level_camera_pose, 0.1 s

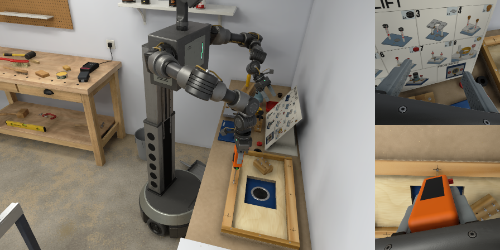R 260 849 978, 0 100 0, 0 0 100, 42. L 530 802 1493, 55 71 -45, -63 0 -77, 80. Base. Camera 1064, 1 56 83, 100 -2 0
R565712494500600500500500600042 L633701623555571455437500423080 B500500500

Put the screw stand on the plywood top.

R565712494500600500500500600032
